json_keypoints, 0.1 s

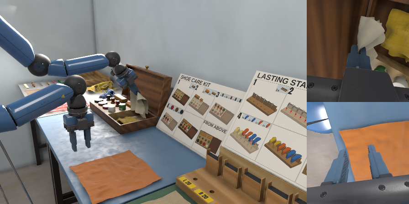R 349 -191 97, 0 0 -100, 100 1 0, 39. L 742 97 166, 57 1 -82, -82 1 -57, 3. Base. Camera 105 -1068 548, 51 80 -31, 84 -54 0
{"right": {"points": [349.7, -190.7, 216.8, 319.7, -191.5, 96.9, 378.9, -191.0, 96.7]}, "left": {"points": [673.8, 95.8, 265.0, 732.6, 96.9, 159.8, 751.6, 96.6, 173.0]}, "base": [0.0, 0.0, 0.000]}

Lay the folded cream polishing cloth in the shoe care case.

{"right": {"points": [349.5, -190.8, 216.8, 319.5, -191.5, 96.9, 378.8, -191.0, 96.7]}, "left": {"points": [678.3, 95.4, 252.6, 738.3, 96.4, 148.1, 755.2, 96.2, 159.9]}, "base": [0.0, -0.2, 0.000]}
